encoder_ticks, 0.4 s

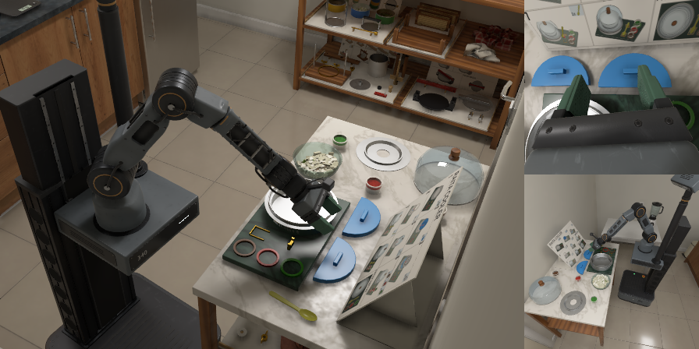R joints -32 29 108 58 -15 134, 576 270 124, 76 21 -62, 26 -97 -1, 68. Torso joints 505. Base. Camera 1043 -747 1222, -43 63 -65, 82 58 2
1687,2382,3279,2708,1875,3569,68,505,0,0,2048

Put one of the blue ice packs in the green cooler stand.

1726,2504,3184,2621,1795,3684,64,505,0,0,2048
